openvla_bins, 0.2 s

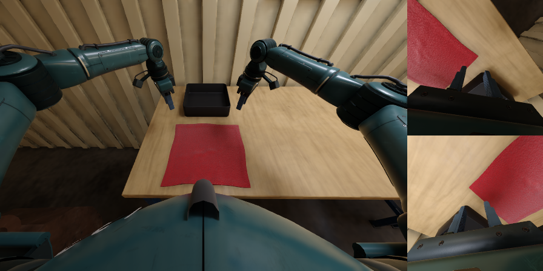R 164 -137 587, -10 61 78, -54 62 -56, 40. L -148 -138 588, 9 63 77, -49 -65 59, 40. Base. Head 0 48. Camera 1289, 0 -67 -74

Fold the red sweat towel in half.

128 132 134 126 115 104 94 133 132 133 128 142 149 92 128 128 128 128 128
